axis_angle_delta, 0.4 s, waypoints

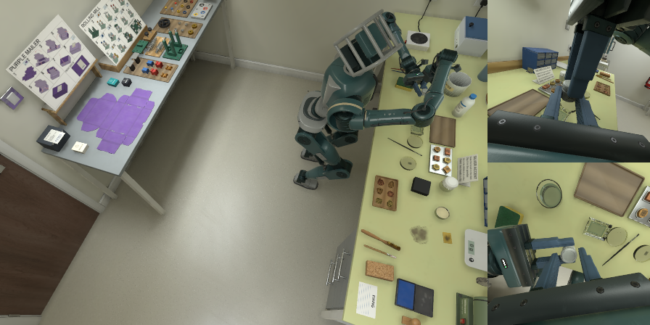R 400 84 1004, 2 0 -100, 55 -83 1, 35. L 401 85 975, 43 -90 -6, -90 -43 0, 24. Base. Camera -57 -1132 2184, -22 42 -88, 94 32 -8

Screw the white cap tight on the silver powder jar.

right position: 0.0 0.0 0.0; rotation: 0.00 0.01 -1.00 1.4; gripper: 0.0
left position: 0.0 0.0 0.0; gripper: 0.0
base: 0.0 0.0 0.0
